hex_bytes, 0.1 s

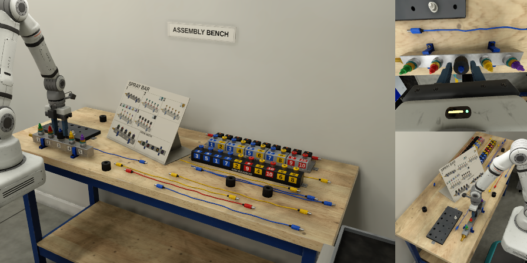R -600 652 1585, 0 100 -1, 90 0 -43, 44. Base. Camera 741, 1 38 93, 100 -1 0

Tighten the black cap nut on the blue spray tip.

8018008007F87F452D995800800800
